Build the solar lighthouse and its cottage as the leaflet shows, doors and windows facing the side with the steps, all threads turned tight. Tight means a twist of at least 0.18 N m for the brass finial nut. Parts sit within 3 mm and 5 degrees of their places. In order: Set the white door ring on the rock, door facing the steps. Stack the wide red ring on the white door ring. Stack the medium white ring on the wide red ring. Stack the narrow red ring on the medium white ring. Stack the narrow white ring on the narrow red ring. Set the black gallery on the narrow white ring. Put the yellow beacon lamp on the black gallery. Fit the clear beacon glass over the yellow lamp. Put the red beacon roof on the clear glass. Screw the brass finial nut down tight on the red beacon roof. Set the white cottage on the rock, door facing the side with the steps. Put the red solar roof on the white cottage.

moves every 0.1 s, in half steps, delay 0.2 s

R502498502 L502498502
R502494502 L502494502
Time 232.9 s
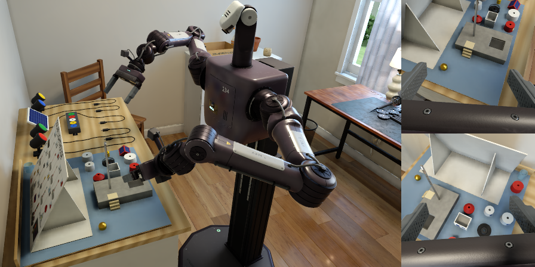C530 R422636545451566443420493560110e498598647 L463653447446563556574504567110e574625404

R502480500e494482499 L502480502e498482500
R502462500e494466499 L502462500e498466500
R502452502e494460499 L502450500e496458499
R505454503e494464499 L502454502e496462499
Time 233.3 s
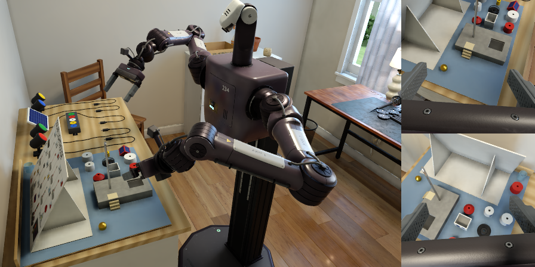C530 R422632545451566443420493560110e498594647 L463648447446563556574504567110e573621404

R502458502e494462499 L502460502e496464501
R502460500e494460499 L502462502e498462500
R502462500e496460499 L502462500e498462500
R502472502e498464500 L502472500e500466500
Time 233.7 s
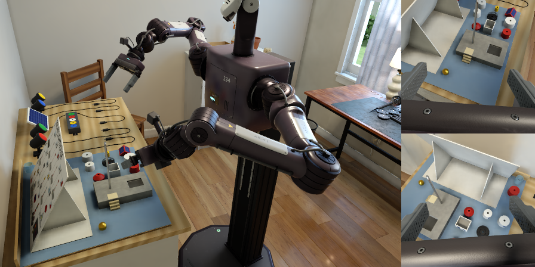C530 R422622545451566443420493560110e498585647 L463639447446563556574504567110e573612404

Re498476500 Le500480500
L504496501
hold
hold
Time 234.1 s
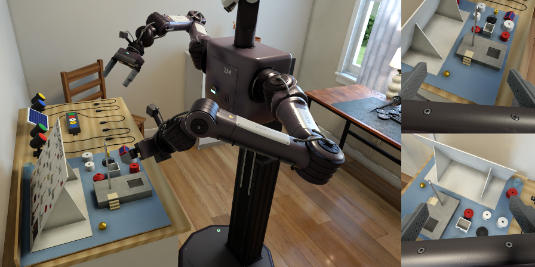C530 R422619545451566443420493560110e498580647 L463636447446564556574504567110e574607404

hold
B500499501
L502498502 B497495506
B493486515
B489476526
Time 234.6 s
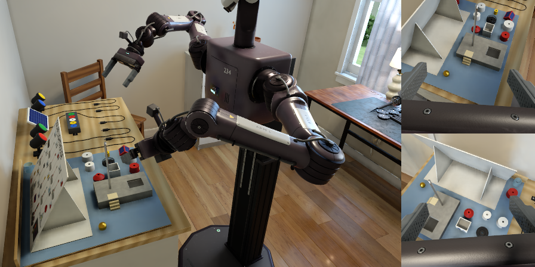C530 R422619545451566443420493560110e498580648 L463635446446563556574504567110e574607405

B486467536
B482459545
B479452552
B477447559
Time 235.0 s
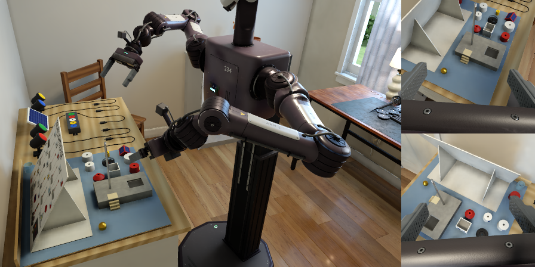C530 R421619545456566439415493553110e485580656 L470635451442563551568504573110e586607423

B476443563
B476440566
B475439567
B475439567
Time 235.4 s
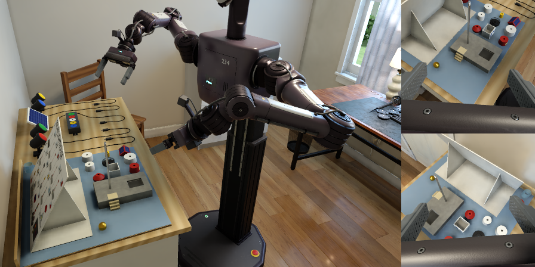C530 R416619547468566432407493536110e458580667 L482635463433563539553504584110e602607458

B475440565
B477444562
B479449558
B481455551
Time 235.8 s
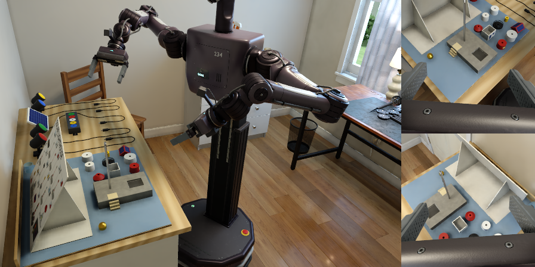C530 R411619548483566427402493517110e428580673 L492635479427563525535504593110e611607497

B483462542
B486470533
R506496501 B490479524
B494488514
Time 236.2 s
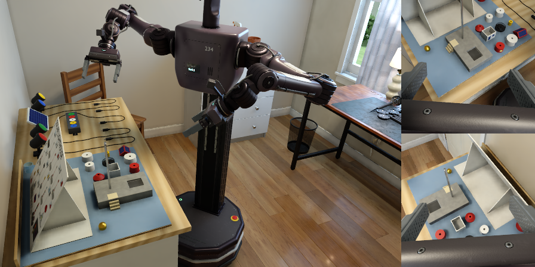C530 R407619547494566425400493502110e407580674 L498635491424564514521504598110e613607523

hold
hold
hold
hold
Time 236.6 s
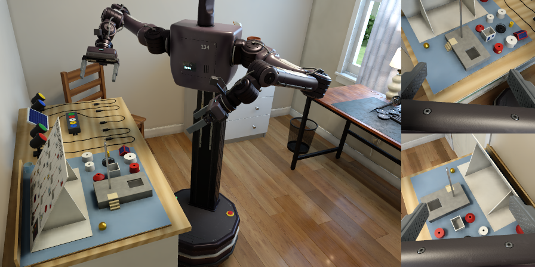C530 R406619547497566425400493498110e404580673 L499635494424564511518504598110e613607528

hold
hold
R501502504
R506510499502498500500
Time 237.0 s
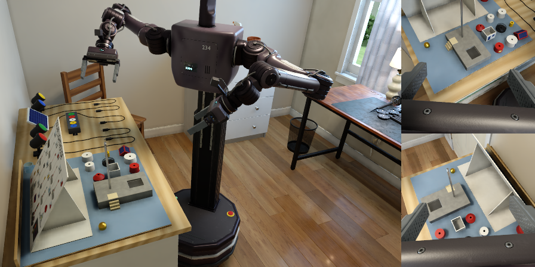C530 R407619546496566425400493499110e404580674 L499635494424563511518504598110e613607528

R511522493504494499500e479514478
R514534491506490499500e470526474 L502500500
R520548489508486498500e465530465
R530560489510482500500e459538456
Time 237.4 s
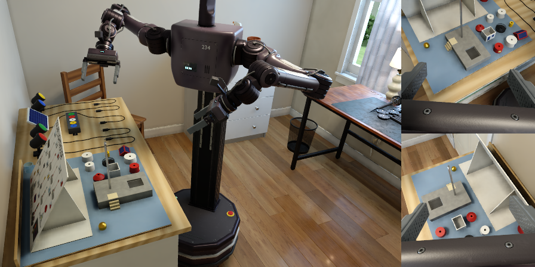C530 R408622546499567426400494495110e401583671 L499635494424563511518504598110e613607528

R541572491515478501500e455540447
R553582490517472502500e454538434
R562592494520466506500e454540424
R570598501523462509500e458538413
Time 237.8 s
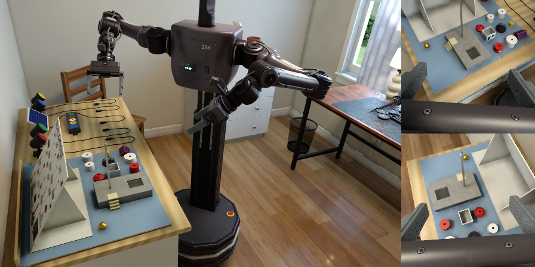C530 R415637543510574433402495480110e392591660 L499635494424564511518504598110e613607528

R576600511523456513500e465534408
R577600522524452517500e472530402 Le500500498
R571596533525448521500e477522397
R558590540524446523500e485512397
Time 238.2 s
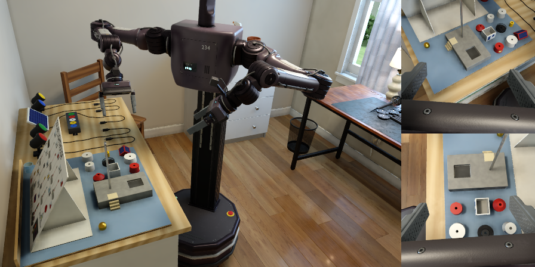C530 R431659543522585452414494450110e384598641 L499635494424564511518504598110e613607528

R546584549524446525500e493506399
R530574553523446528500e499506406
R518564551520448526500e503498415
R505554548518454525500e511494422
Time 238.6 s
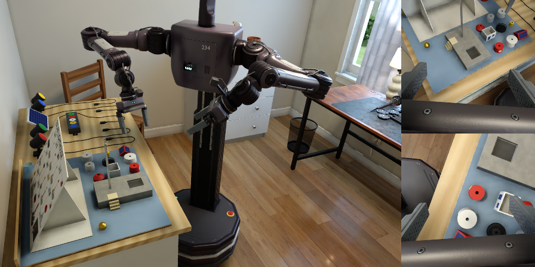C530 R442678551520596478443493418110e382600620 L499636494424564511518504598110e613607528

R493542541516460523500e512494434
R489532533513466520500e512496446
R490522527510474516500e509494457
R492512518507484511500e506492470
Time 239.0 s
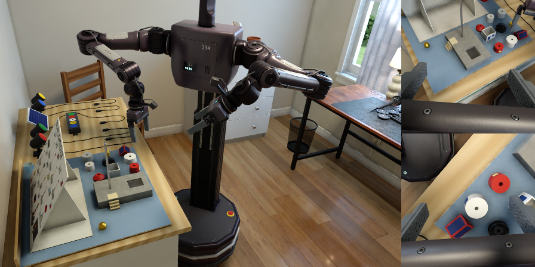C530 R443690561506600496475498403110e384599606 L499636494424563511518504598110e613607529

R494506510
R497500505500498502500
hold
hold
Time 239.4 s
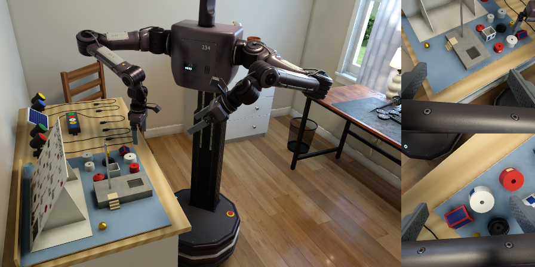C530 R441692564500600500485500401110e385598603 L499635494424563511518504598110e613607529

R502500500
R496504499499504494468
R480512494496510484500
R470520493495516477500
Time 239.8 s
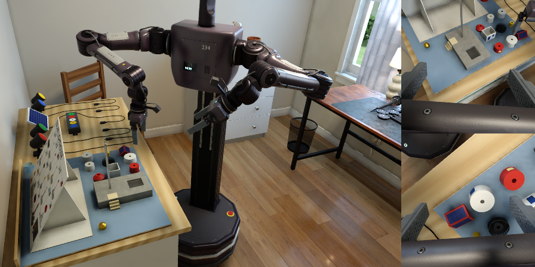C530 R441693564500600500485500401110e384598604 L499636494424563511518504598110e613607529

R471522490494520473500
R477520487493520471500
R480514486491520471500
R481508490489522472500
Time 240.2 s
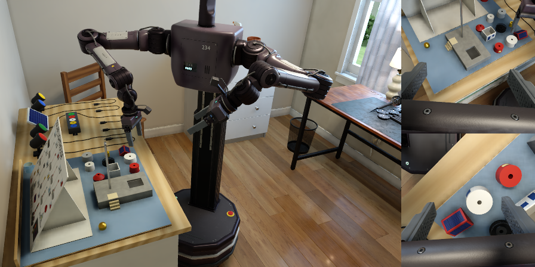C530 R436697561518598495472500404078e382600621 L499635494424563511518504598110e613607529

R483502498488522472500
R484496504488520472500
R487490507486520473500
R487486505486520473500
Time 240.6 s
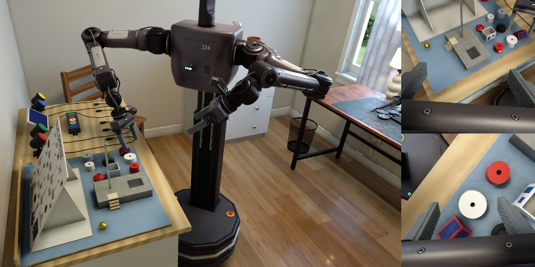C530 R431699559536592483457500409078e383601636 L499636494424563511518504598110e613607528

R487484505484520475500
R489490505484520477500
R493500504484520477500
R496506501488516482500
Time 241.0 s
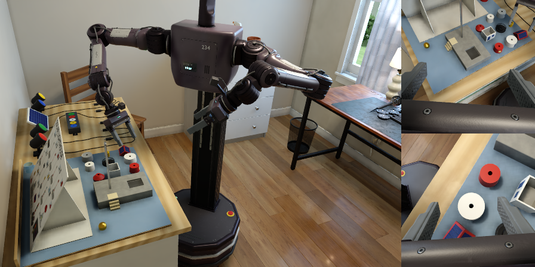C530 R428696560550580466444500417078e386600649 L499635494424563511518504598110e613607528

R498504500492508492500
hold
hold
hold
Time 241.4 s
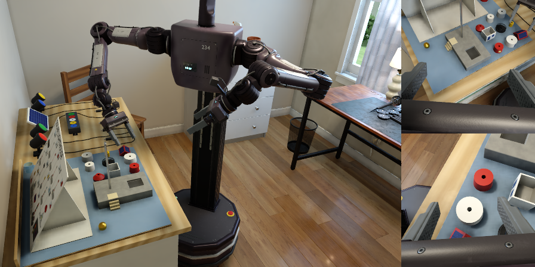C530 R427697561554571456437500422078e387599651 L499635494424564511518504598110e613607528

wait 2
R502496502
hold
R502498502
hold
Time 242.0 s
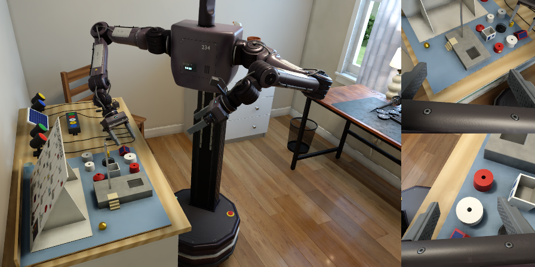C530 R427696560554572456437500422078e387599652 L499635494424564511518504598110e613607528

hold
R504520501
R506542499
R509558496
R513564493
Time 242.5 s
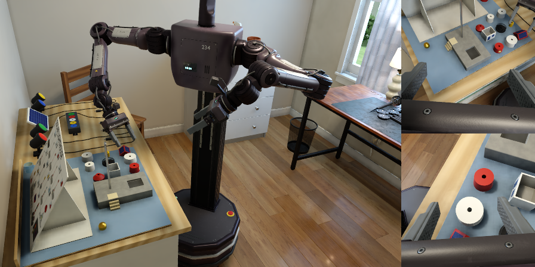C530 R428701560554572456437500422078e386600648 L499635494424564511518504598110e613607528

R515562493
R515554493
R511544495
R507532496
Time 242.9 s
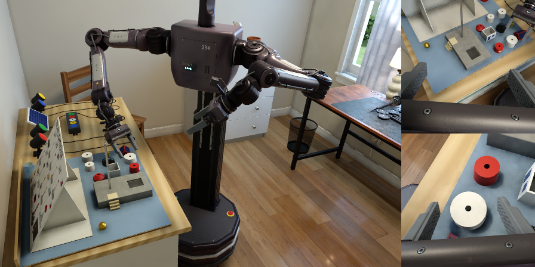C530 R430715558554571456437500422078e384605637 L499636494424564511518504598110e613607528

R506516499
hold
hold
hold
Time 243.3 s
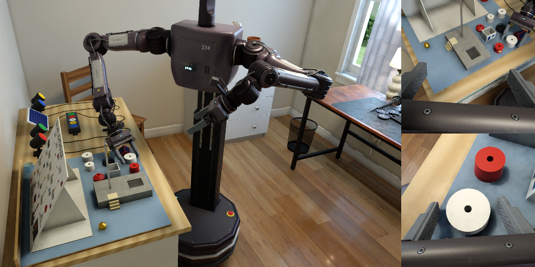C530 R432719557554572456437500422078e383608633 L499635494424564511518504598110e613607528

R500498500500500500460
R500498500500500500460
R500498500500500500460
R500498502500500500460
R500498502500500500460
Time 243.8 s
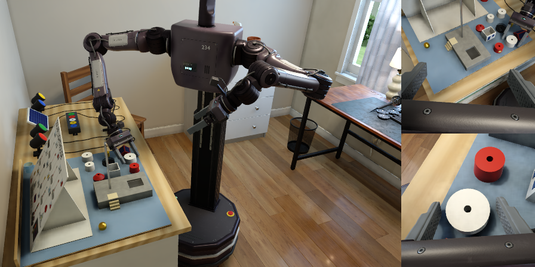C530 R431719557554572456437500422060e383608633 L499636494424564511518504598110e613607528

R502498502500500500490
R502498502500500500490
R502498502500500500490
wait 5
R500476502
R500448500
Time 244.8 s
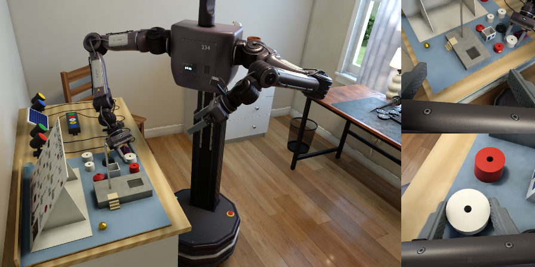C530 R432719557554572456437500422054e383608633 L499635494424564511518504598110e613607528

R498426492500506502500
R496414482500512500500
R491410467500516500500
R487410450500518500500
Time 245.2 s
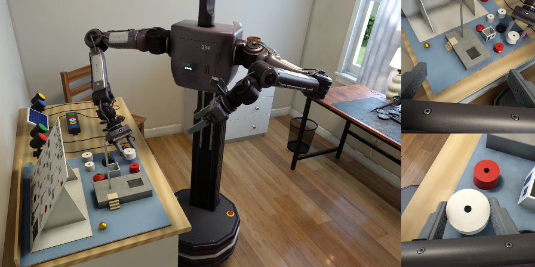C530 R431707556552572454434500425054e385602643 L499635494424564511518504598110e613607528

R486412440500520500500
R486416438500520500500
R486418438500522500500
R485418436500524500500
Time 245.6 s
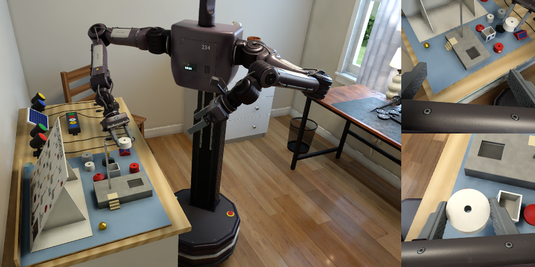C530 R428688544545572448424500435054e385600646 L499636494424564511518504598110e613607528

R485418434498524500500
R487420433498526500500
R486422431500530500500
R488424429500532500500
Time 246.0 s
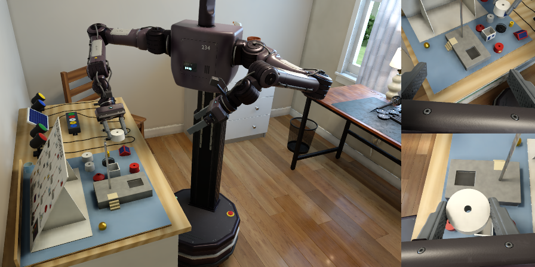C530 R424670530535572440414500450054e384599642 L499635494424564511518504598110e613607528

R490432428500534500500e491484432 Le498502498
R494442428500536500500
R497456431498536500500
R500474438500536500500
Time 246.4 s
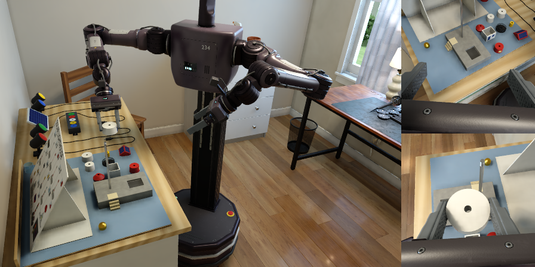C530 R421655514519572434404500472054e382596628 L499635494424563511518504598110e613607528

R502490446500536500500
R503504452500534500500
R502518465498530500500
R503526477498526500500
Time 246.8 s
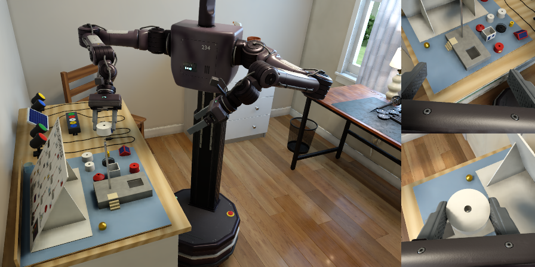C530 R421651500501572431400500499054e383594611 L499636494424564511518504598110e613607529

R502518491
R500506502500504500500
hold
R499498504
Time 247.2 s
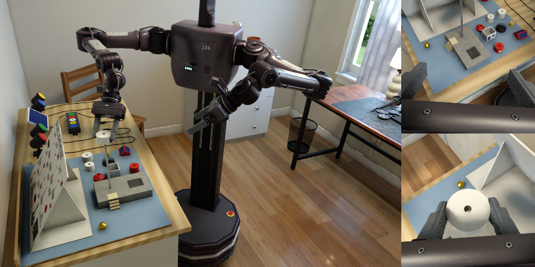C530 R421655495491572431401500514054e384595605 L499636493424563511518504598110e613607529

hold
hold
hold
R500498502
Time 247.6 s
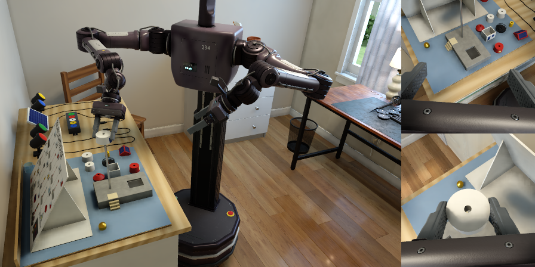C530 R421655496490572431401500514054e384595605 L499635494424563511518504598110e613607529

R498498502
hold
hold
hold
